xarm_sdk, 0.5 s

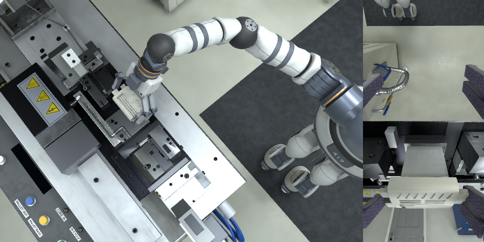R 501 -521 195, 59 0 -81, 0 100 0, 114. L 330 221 219, 0 0 -100, 0 100 0, 120. Camera 564 -190 1206, -14 -19 -97, -77 64 -1
right.set_servo_cartesian([501.2, -520.6, 195.5, -180.0, 35.8, -179.9])
right.set_gripper_position(810)
left.set_servo_cartesian([329.5, 220.9, 218.6, 180.0, 0.1, -179.9])
left.set_gripper_position(850)

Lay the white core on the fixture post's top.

right.set_servo_cartesian([507.7, -517.5, 185.2, -180.0, 36.3, -179.9])
right.set_gripper_position(637)
left.set_servo_cartesian([329.3, 220.6, 218.7, 180.0, 0.1, -179.9])
